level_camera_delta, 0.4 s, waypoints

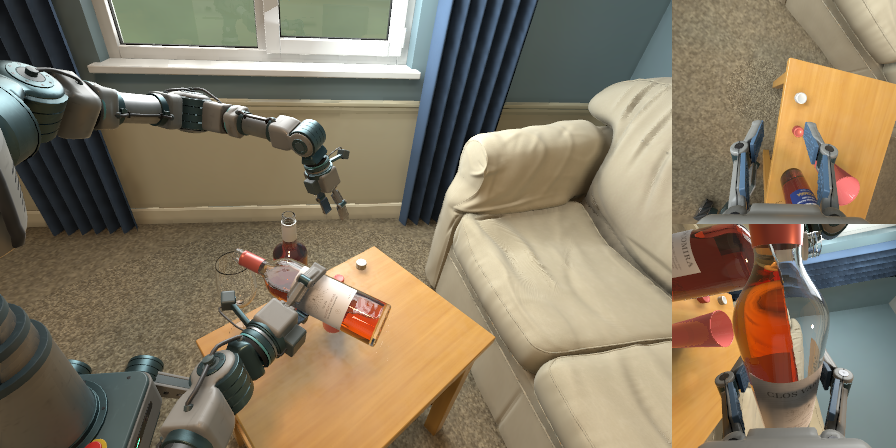R -17 453 427, 53 1 85, 11 -99 -5, 72. L 18 512 755, 32 94 7, 71 -19 -68, 52. Camera 1174, 2 59 81, 100 -4 0

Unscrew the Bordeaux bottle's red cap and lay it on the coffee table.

R501486500496500492490 L500500500
